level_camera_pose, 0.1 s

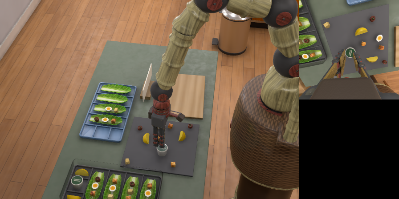R 36 1361 1195, 0 100 1, 33 -1 94, 27. Base. Camera 2316, 0 69 73, 100 1 0
R509840549500600501533499594027 B500500500

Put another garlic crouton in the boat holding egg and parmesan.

R518841537500600500508500600027
